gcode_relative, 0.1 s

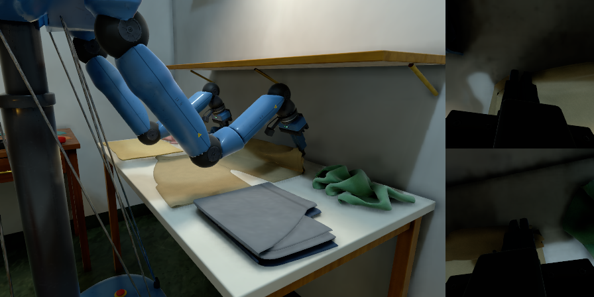R 695 -197 102, 56 1 -83, 0 -100 -1, 3. L 631 189 79, 41 0 -91, 1 -100 0, 6. Base. Camera -97 -905 350, 52 82 -25, 84 -54 0

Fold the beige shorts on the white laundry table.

T1 G91 G1 X-7.8 Y-0.2 Z2.2 A0.0 B-0.7 C0.0 S1.1
T2 G91 G1 X-5.8 Y0.5 Z0.9 A-0.4 B-0.9 C0.0 S6.6
